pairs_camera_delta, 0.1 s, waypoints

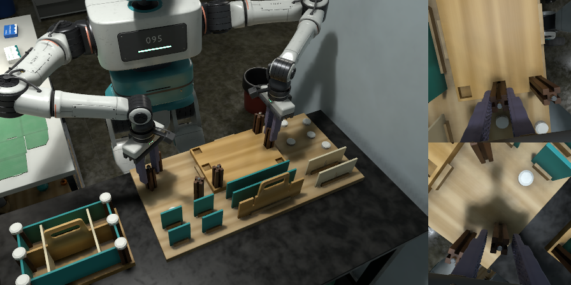R -197 94 1144, -3 69 72, -55 59 -59, 44. L 191 -29 1264, -2 69 72, -43 -66 62, 25. Base. Camera 986, 2 -69 -72

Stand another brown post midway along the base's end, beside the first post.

R: position x=+0 y=+1 z=+0 rotation rx=+0.0 ry=+0.1 rz=-0.1 grip=-40 | L: position x=+0 y=+0 z=+0 rotation rx=+0.3 ry=-0.2 rz=-0.2 grip=+19 | base forward=+0 left=+0 turn_left=+0.0
